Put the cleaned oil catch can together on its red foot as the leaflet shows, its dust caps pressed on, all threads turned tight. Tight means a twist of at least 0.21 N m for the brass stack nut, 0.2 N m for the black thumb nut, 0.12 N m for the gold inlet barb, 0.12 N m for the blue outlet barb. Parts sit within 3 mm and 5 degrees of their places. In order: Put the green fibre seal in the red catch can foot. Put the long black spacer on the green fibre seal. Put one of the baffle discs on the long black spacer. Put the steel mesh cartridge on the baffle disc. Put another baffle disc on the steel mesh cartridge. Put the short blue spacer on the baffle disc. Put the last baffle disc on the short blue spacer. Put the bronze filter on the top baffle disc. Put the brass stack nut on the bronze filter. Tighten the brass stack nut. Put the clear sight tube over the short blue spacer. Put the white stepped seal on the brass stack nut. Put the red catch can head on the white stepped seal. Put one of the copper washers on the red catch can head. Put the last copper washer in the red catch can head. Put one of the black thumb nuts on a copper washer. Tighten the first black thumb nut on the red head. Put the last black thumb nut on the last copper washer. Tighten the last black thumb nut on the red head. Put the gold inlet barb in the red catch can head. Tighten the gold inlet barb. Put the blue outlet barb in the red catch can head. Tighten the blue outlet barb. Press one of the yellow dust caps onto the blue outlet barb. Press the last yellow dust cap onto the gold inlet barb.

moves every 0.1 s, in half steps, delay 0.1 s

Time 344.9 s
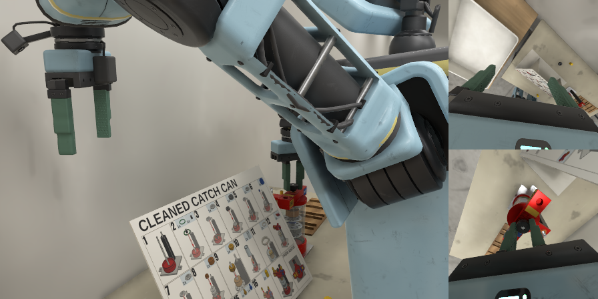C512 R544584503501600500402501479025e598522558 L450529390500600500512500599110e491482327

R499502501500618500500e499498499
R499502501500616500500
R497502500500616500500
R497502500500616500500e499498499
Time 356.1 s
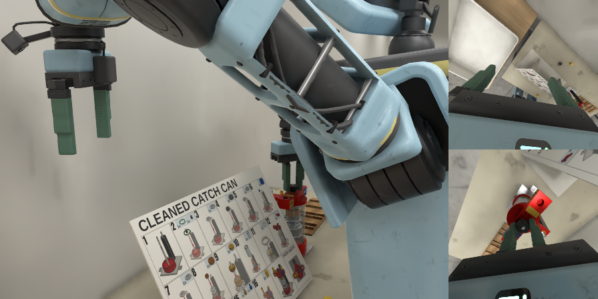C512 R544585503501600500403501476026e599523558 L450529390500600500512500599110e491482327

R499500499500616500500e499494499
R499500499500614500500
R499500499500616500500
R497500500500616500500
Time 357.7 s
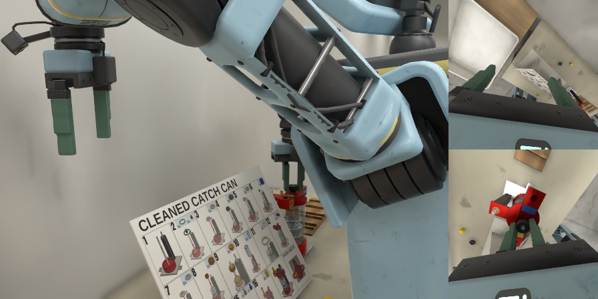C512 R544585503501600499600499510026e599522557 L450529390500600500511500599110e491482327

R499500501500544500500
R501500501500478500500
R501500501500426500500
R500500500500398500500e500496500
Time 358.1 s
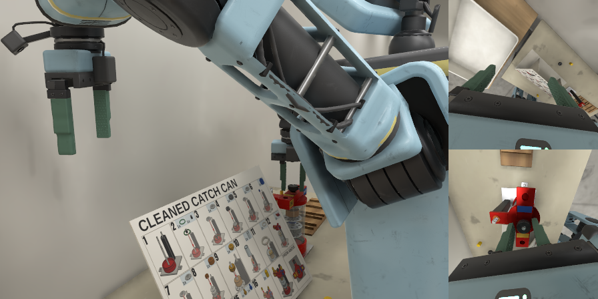C512 R544585503501600500599499485036e599522558 L449529391500600500512500599110e491482327

R500500500500388500500
R500500500500384500500
R500500500500384500500
R500500500500384500500e499498499
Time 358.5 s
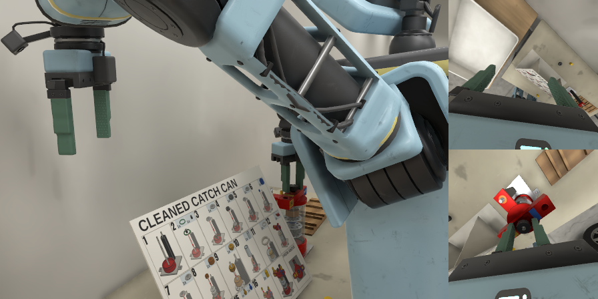C512 R544585503501600500578499563036e599522558 L449529390500600500511500599110e492482327

R500500500500386500500
R500500500500384500500
R500502500500384500500e499500501
R500500500499384501500
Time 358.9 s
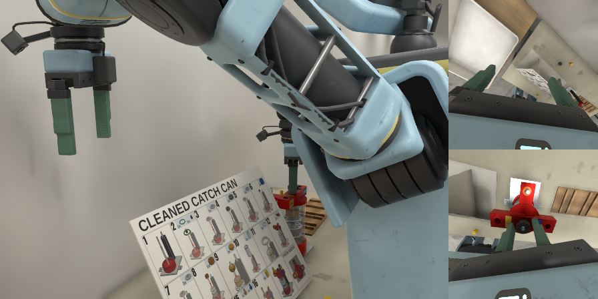C512 R544585503501600500505500600036e598522557 L450529390500600500511500599110e492482327

R500500500500384500500
R500498500500384500500e500498500
R500500500500384500500
R500500500500384500500
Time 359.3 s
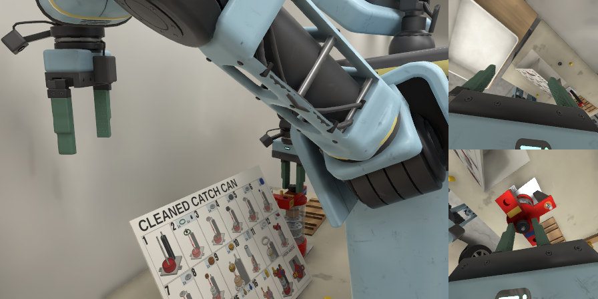C512 R544585503501600500428501569036e598522558 L450529390500600500512500599110e492482327

R500500500500384500500e500500500
R500500500500384500500
R500500500500384500500
R500500500499384499500e500500500
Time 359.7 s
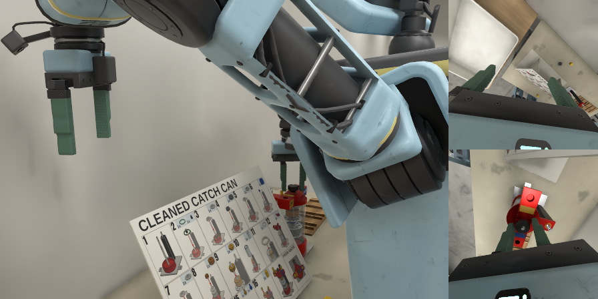C512 R544585503501600500400501492036e598523558 L449529390500600500511500599110e491482327

R500500500499384499500
R500500500500386500500
R500500500500386500500e500498500
R500500500500384500500
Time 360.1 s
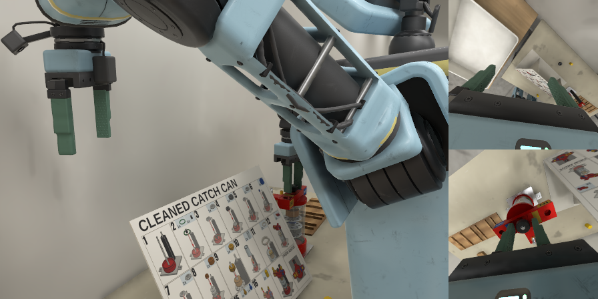C512 R544585503501600500441501420036e598523558 L449529390500600500511500599110e492482327

R500500500500384500500
R500500500500398500500
R500500500500420500500e500496500
R500500500500450500500
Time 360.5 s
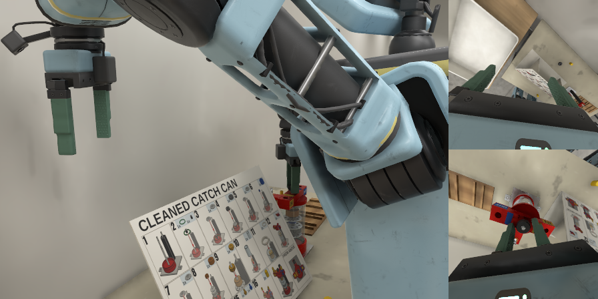C512 R544585503501600500507500400036e599524558 L450529390500600500511500599110e491482327

R500500500500478500500
hold
hold
R500500500500520500482
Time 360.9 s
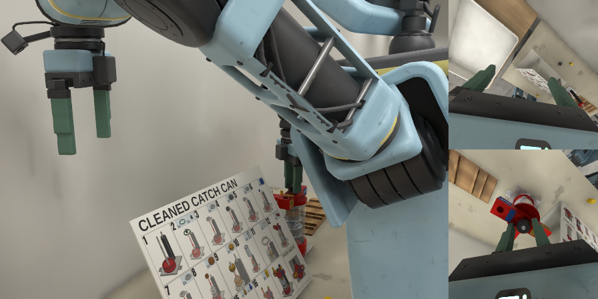C512 R544585503501600500530500405036e599523558 L450529390500600500512500599110e491482327

R500500500500544500500
R500500500500574500500
R499500501500600500500e499496499
R499500501500610500500
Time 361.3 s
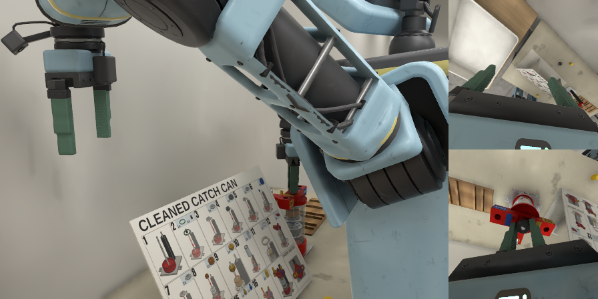C512 R544585503501600500490500400026e599523558 L450529390500600500512500599110e491482327

R500500500500612500500
R500500500500614500490
R500500500500612500500e499494499
R500500500500612500500
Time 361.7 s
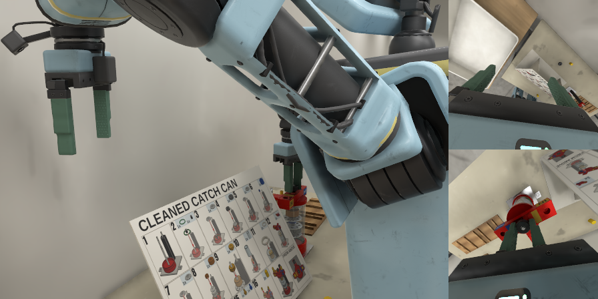C512 R544585503501600500420500440026e599523558 L449529390500600500511500599110e491482327

R499500501500612500500
R499500501500614500500
R499500501500610500500e499496499
R497500500500594500500
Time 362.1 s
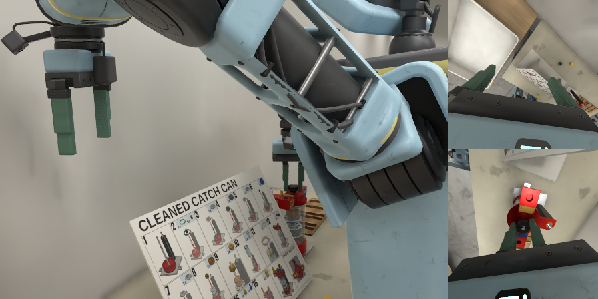C512 R544585503500600500402500518026e599523558 L450529390500600500511500599110e491482327

R497500500500574500500
R497500500500564500500
R497500500500558500500
R497500500500544500500
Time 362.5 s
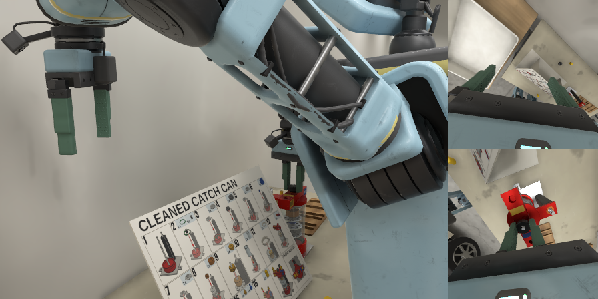C512 R544585503501600500425500566026e599523558 L450529390500600500512500599110e492482327

R497500500500530500500e499494499
R497500500500524500500
R497500500500522500500
R497500500500522500500
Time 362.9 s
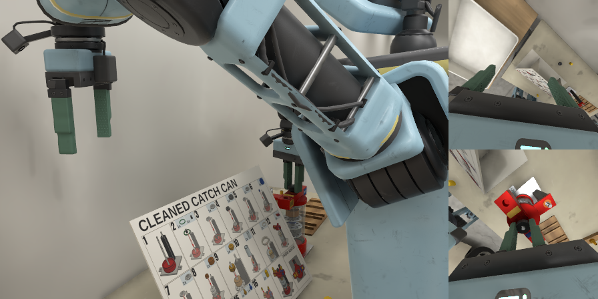C512 R544585503500600500442500581026e599522557 L450529390500600500512500599110e492482327

R497500500500522500500
R500500500500492500500
R500500500500484500500
hold
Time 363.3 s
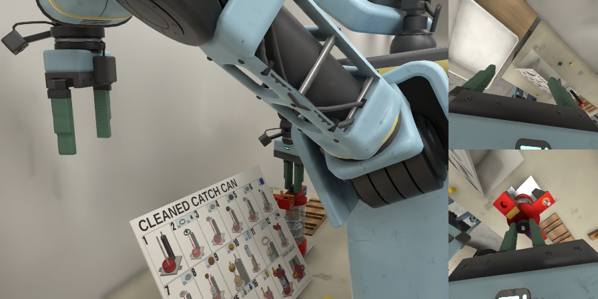C512 R544585503501600500445500583026e599523558 L450529390500600500511500599110e492482327

hold
hold
R500500500500522500500
R500500500500546500500
R500500500500554500500
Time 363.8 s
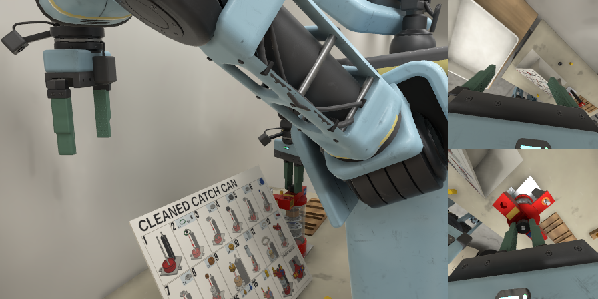C512 R544585503501600500453500588026e599523558 L450529390500600500511500599110e492482327

R500500500500550500500
R499500501500534500500e499494499
hold
hold
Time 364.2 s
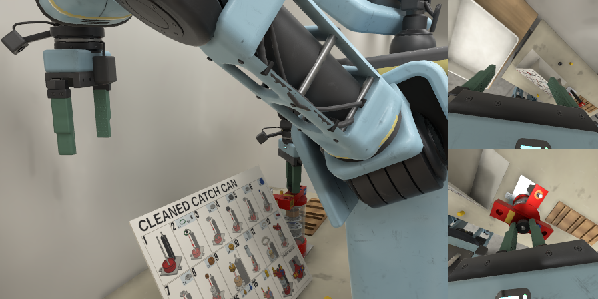C512 R544585503501600500479500598026e599523558 L450529390500600500511500599110e492482327

hold
R500500500500502500512
hold
R500500500
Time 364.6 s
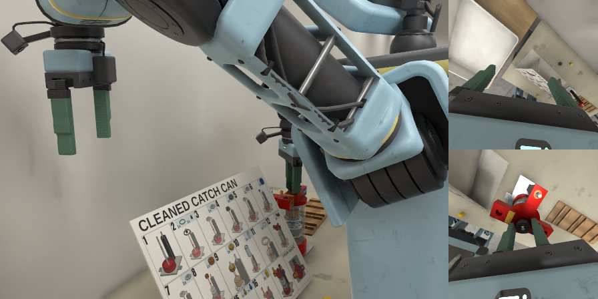C512 R544585503501600500480500598038e599522557 L450529390500600500511500599110e492482327

hold
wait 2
R490476498
R479446495
R465416492
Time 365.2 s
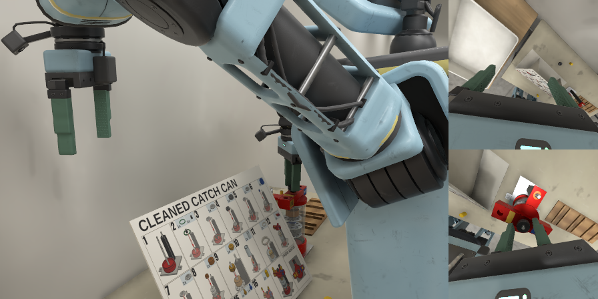C512 R543581503501600500481500598038e598522557 L450529391500600500511500599110e492482327

R454398489500498500500
R437396480500488506500e450444479
R423410468497476511500e441450473
R405436452494460517500e431470471
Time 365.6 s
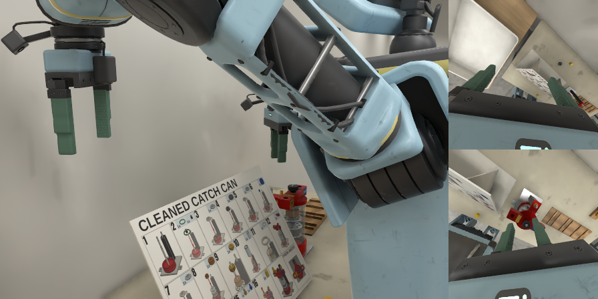C512 R531561500498600500475500597038e590512554 L450529390500600500511500599110e492482327

R394462440490446521500e424492470
R391498435488440522500e424520472
R392526432484438524500e429538474
R401554436484442521500
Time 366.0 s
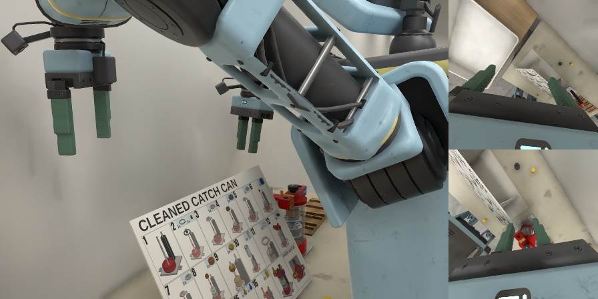C512 R509555487486598488440501580038e574509548 L450529390500600500511500599110e492482327

R412576442484448518500
R424592448483454514500
R433600456484458512500
R440608460486462511500
